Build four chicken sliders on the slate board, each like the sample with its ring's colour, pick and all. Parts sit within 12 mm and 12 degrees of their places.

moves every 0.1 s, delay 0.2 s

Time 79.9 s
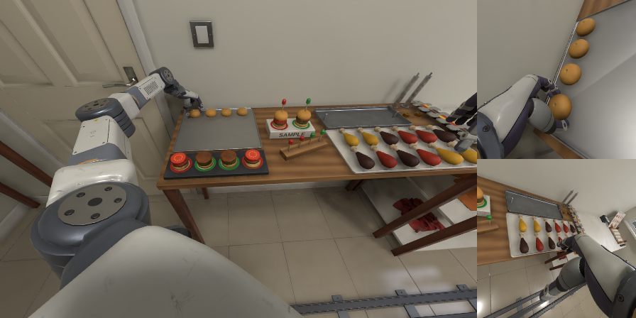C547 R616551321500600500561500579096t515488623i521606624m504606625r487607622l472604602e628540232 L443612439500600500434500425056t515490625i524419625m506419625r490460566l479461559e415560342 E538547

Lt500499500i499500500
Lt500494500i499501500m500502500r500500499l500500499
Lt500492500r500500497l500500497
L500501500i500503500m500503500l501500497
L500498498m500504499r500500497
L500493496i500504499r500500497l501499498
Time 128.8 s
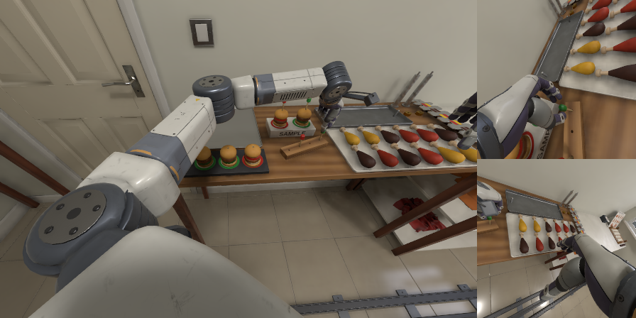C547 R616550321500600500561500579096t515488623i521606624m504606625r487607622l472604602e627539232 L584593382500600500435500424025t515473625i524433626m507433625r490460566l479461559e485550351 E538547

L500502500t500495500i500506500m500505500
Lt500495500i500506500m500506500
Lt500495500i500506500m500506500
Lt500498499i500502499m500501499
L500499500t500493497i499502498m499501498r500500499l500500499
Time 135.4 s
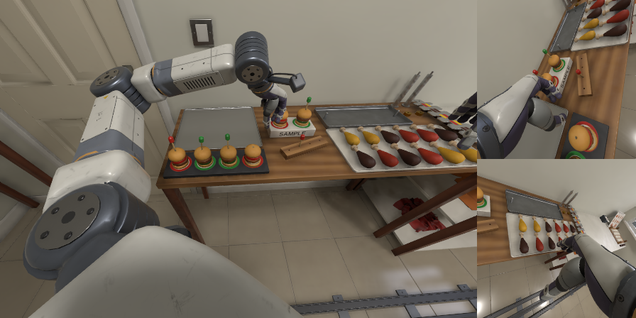C547 R616550321500600500561500579096t515488623i521606624m504606625r487607622l472604602e627539232 L529575364500600500435499424032t515477624i524430625m506430625r491460566l479461559e430546349 E538547

L550518512e545501507
L547520512e543506505
L539521511e536509503
L530519508e527507501
L517518504
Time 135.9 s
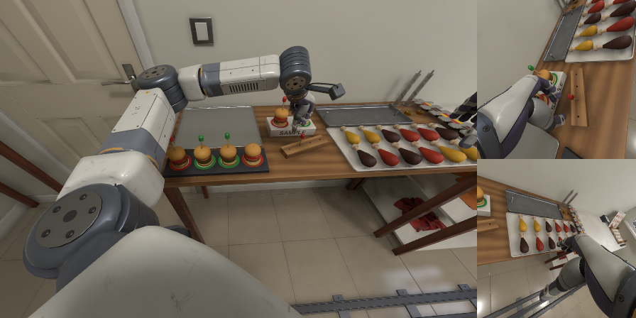C547 R616549321500600500561500579096t515488623i521606624m504606625r487607622l472604602e627539232 L554583370500600500435499424032t515477624i524430625m506430625r491460566l479461559e453546354 E538547

L509512503
L503506502
L501503500500501500500
hold
hold
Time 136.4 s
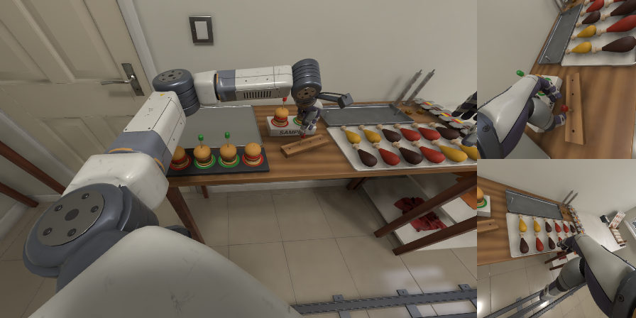C547 R616548321500600500561500579096t515488623i521606624m504606625r487607622l472604602e627538232 L561588372500600500435500424032t515477624i524430625m506430625r491460566l479461559e461548355 E538547

L499509500t500495500i500505500m500505500
L499518500
L499519500i500505500m500505500
L500511500t500496500i500505500m500505500
L500505499t500496500i500505500m500505500
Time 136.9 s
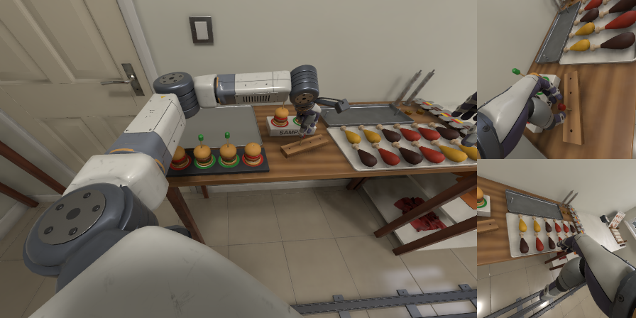C547 R616548321500600500561500579096t515488623i521606624m504606625r487607622l472604602e627538232 L561591372500600500434500425026t515474624i524433625m506433625r491460566l479461559e461549355 E538547

L500503499t500496500i500506500m500505500
Lt500496500i500506500m500505500
Lt500496500i500506500m500505500
Lt500496500i500506500m500505500
L500499500t500499500i499502500m500501500
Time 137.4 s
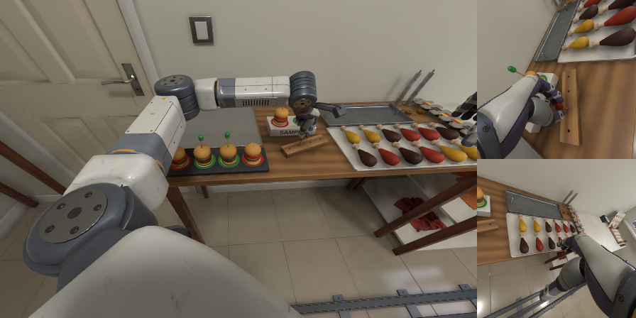C547 R616548321500600500561500579096t515488623i521606624m504606625r487607622l472604602e627538232 L561595372500600500434500425012t515468624i524442626m506441626r491460566l479461559e461551355 E538547

L500494500t500495498i499502498m500502498r499499499l500500499
L500488500t501492497i499503498m500503498r500500497l500500497
L500476500
L497467499t501492498i499505499m500504499r500500497
L486461495r500500497l500500498e488481499
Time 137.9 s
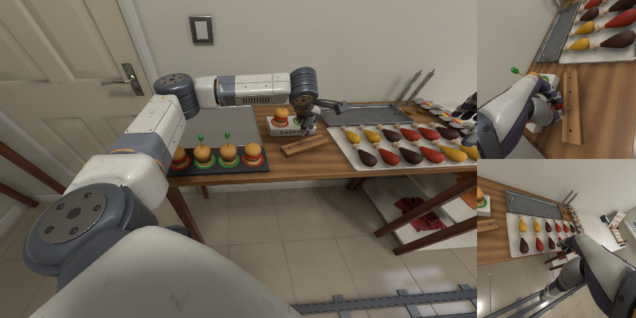C547 R616548321500600500561500579096t515488623i521606624m504606625r487607622l472604602e627538232 L561592372500600500434500425009t515467624i524443625m506442625r490460564l479461558e461550355 E538547

L473463490m500505498l500500498
L460467486r500500497l500499498
L453476483
L450484483r500499498l500499498
L449489482
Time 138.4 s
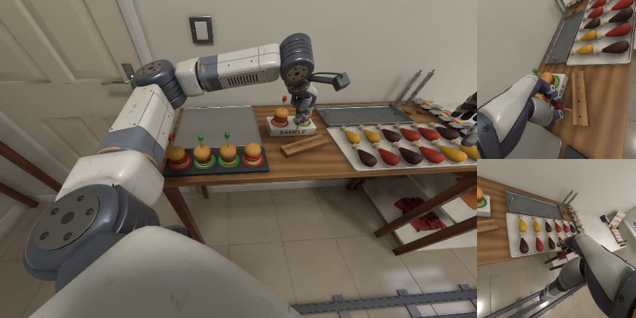C547 R616548321500600500561500579096t515488623i521606624m504606625r487607622l472604602e627538232 L549574368500600500434500425008t515467624i524444626m506443626r491460560l479460555e453543354 E538547

L449493482
L451496482r499499499l500499499e453500485
L458501485
L466504488
L478507492r500499499
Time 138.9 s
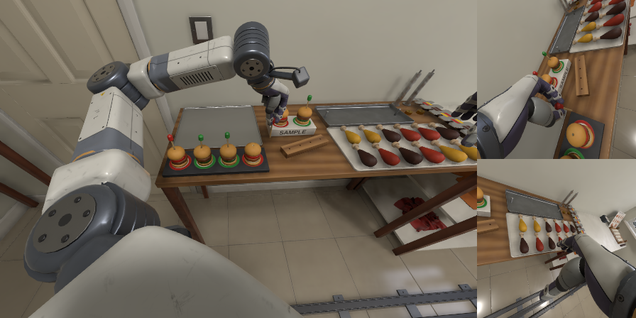C547 R616548321500600500561500579096t515488623i521606624m504606625r487607622l472604602e627538232 L525570359500600501434501425008t515467624i524444626m506443625r490459558l478459553e430543349 E538547

L488507496
L495505498
hold
hold
hold
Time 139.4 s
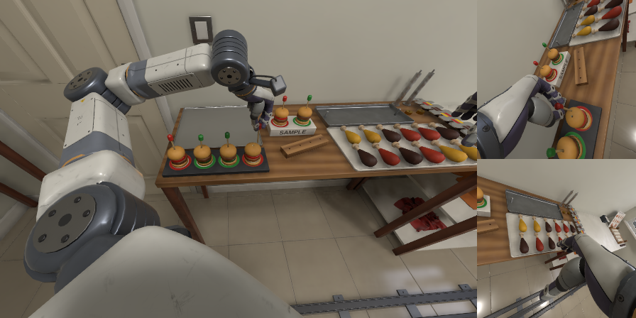C547 R616548321500600500561500579096t515488623i521606624m504606625r487607622l472604602e627538232 L516572356500600500434500425008t515467624i524444626m506443625r490458557l478458552e419545344 E538547

L494501500
L488503500
L489504500
L495504500
L499506500
L501508500
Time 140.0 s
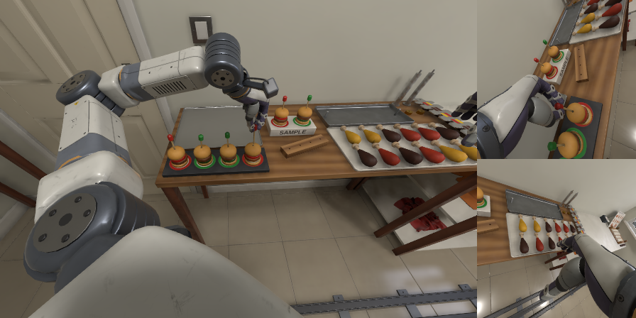C547 R616548321500600500561500579096t515488623i521606624m504606625r487607622l472604602e627538232 L513573356500600500434500425008t515467624i524444626m506443625r490458557l478458552e416546342 E538547

L500509500
L500510500
L500510500
L500509500
L500507500
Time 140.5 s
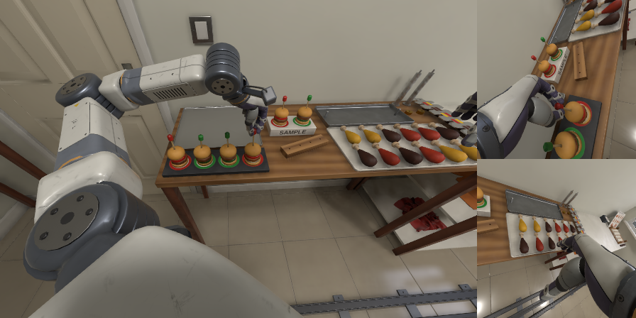C547 R616548321500600500561500579096t515488623i521606624m504606625r487607622l472604602e627538232 L513578356500600500434500425008t515467624i524444626m506443625r490458557l478458552e415547342 E538547

L500505500
hold
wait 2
Lt500496499i500502499m500502499
L500499500t500501500i500501500m500501500
Lt500502500i500498500m500498500
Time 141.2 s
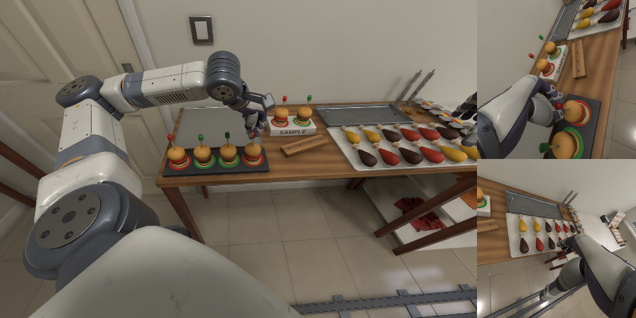C547 R616548321500600500561500579096t515488623i521606624m504606625r487607622l472604602e627538232 L513580356500600500434500425008t515467624i524444626m506443625r490458557l478458552e415548342 E538547

L500497500t500504500i500496500m500496500
L501493500t500510500i501486500m500487500r500500502l500500501
L501486500t500522500i499480500m500476500l501502503
L501474500i499476500m500477500r500501506l500501502
L502463498t500513500l501503504
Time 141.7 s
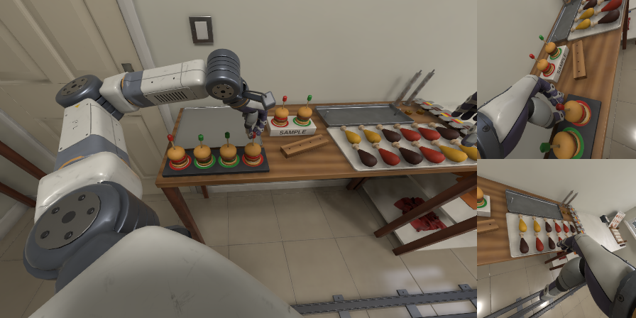C547 R616548321500600500561500579096t515488623i521606624m504606625r487607622l472604602e627538232 L513579356500600500434500425018t515472624i524439626m506438626r490458558l478458552e415547342 E538547

L509456492r500500504e519481508
L516455485m500499500r500500502l501501503e525478511
L522462481r500500502e531478512
L522473481l500500501e530481510
L517484485l500500502
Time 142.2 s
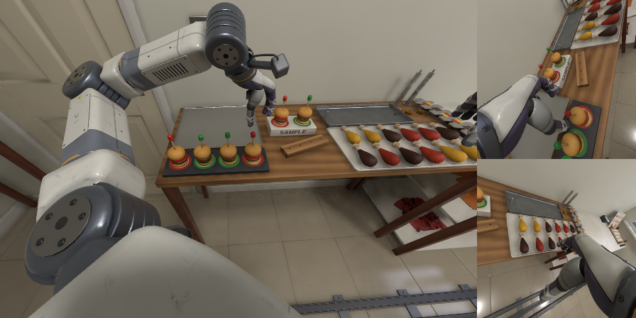C547 R616548321500600500561500579096t515488623i521606624m504606625r487607622l472604602e627538232 L516561353500600500434500425061t515491624i523416626m507415626r490459564l479462557e422541345 E538547

L511490490r500501501
L505495496
L502498499
L500500500
hold
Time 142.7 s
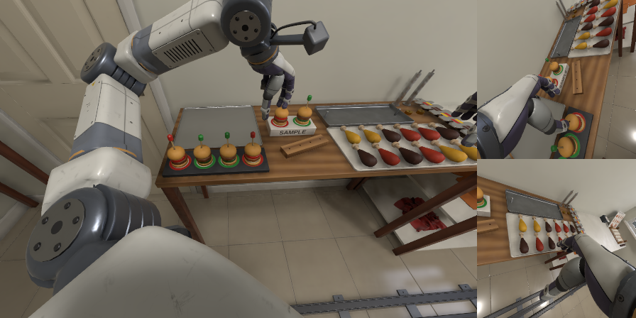C547 R616548321500600500561500579096t515488623i521606624m504606625r487607622l472604602e627538232 L524553346500600500434500425061t515491624i523415626m507415626r490460566l479461560e432534348 E538547

hold
hold
hold
hold
hold
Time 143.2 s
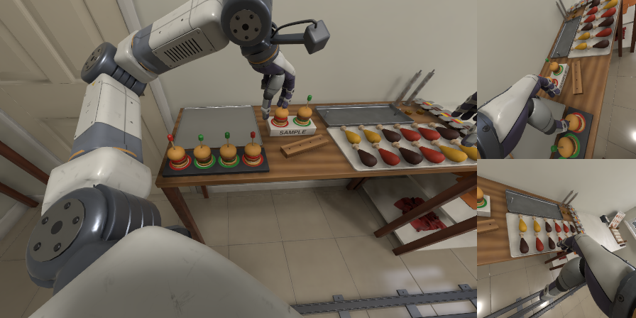C547 R616548321500600500561500579096t515488623i521606624m504606625r487607622l472604602e627538232 L524553346500600500434500425061t515491624i523415626m507415626r490460566l479461560e432534348 E538547

hold
hold
hold
hold
hold
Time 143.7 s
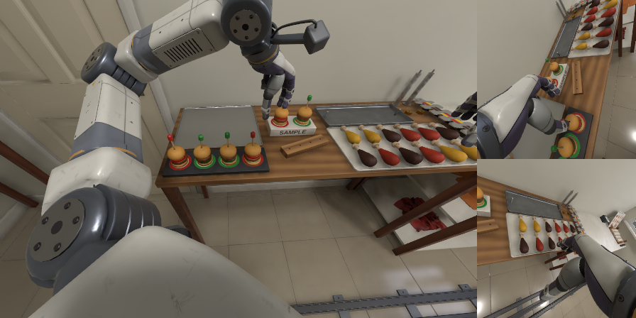C547 R616548321500600500561500579096t515488623i521606624m504606625r487607622l472604602e627538232 L524553346500600500434500425061t515491624i523415626m507415626r490460566l479461560e432534348 E538547

done
